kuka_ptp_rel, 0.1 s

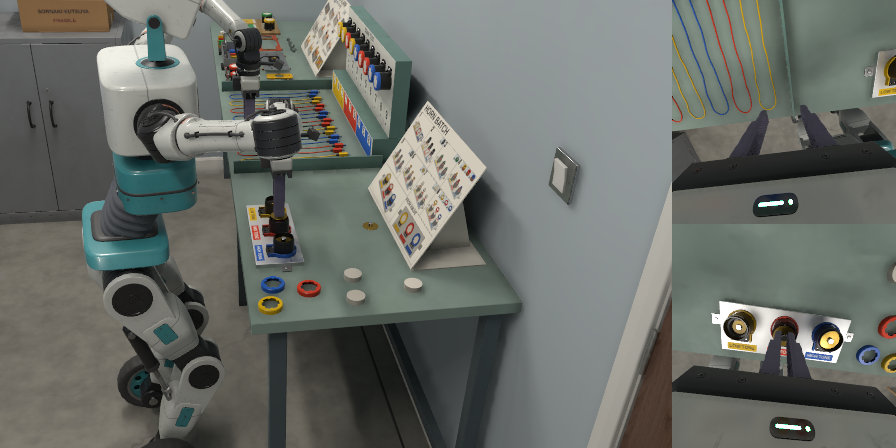R joints 117 52 -115 135 99 -76 86, 317 -191 74, 0 0 -100, -14 -99 0, 11. L joints 137 47 -126 130 -65 73 -118, 330 194 131, 0 0 -100, -13 -99 0, 60. Torso joints 342. Base. Camera -80 -1683 937, 30 81 -50, 95 -32 5

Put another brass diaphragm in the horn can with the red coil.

R: PTP_REL {A1 -0.20, A2 0.15, A3 -0.16, A4 0.08, A5 -0.34, A6 0.10, A7 -0.02}
R: GRIP(0.0)
